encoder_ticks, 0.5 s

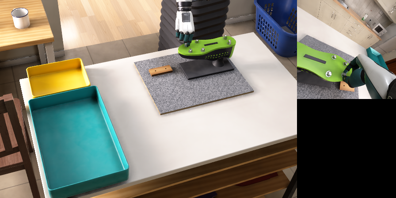R joints 23 26 96 13 -84 22, 531 -414 1010, 0 1 -100, 93 -38 0, 0, tips 12 37 124, 17 57 125, 7 45 63, -10 43 56, -22 42 51. Torso joints 442. Base. Camera 1707 -1241 2097, -62 34 -71, 45 89 4
2306,2349,3144,2197,1089,2301,0,12,37,124,17,57,125,7,45,63,-10,43,56,-22,42,51,442,0,0,2048

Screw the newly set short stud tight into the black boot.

2305,2353,3148,2203,1092,2293,6,12,31,124,17,63,125,7,45,63,-10,43,56,-21,42,50,442,0,0,2048
